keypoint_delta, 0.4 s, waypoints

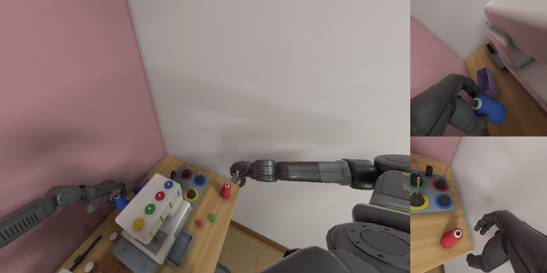R 156 581 374, 0 100 0, -33 0 94, 48, tips 15 15 124, 24 78 125, 6 79 126, -10 41 66, -22 39 59. L -411 638 309, 0 100 0, -44 0 -90, 35, tips 15 -20 124, 24 -70 126, 6 -71 125, -10 -40 60, -21 -40 54. Base. Camera 779, 0 64 77, 100 0 0

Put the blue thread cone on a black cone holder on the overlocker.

R500500500t500500500i500500500m500500500r500500500l500500500 L547415521508499513493499488t501486497i499508499m500507498r500499497l500499498 B500500500
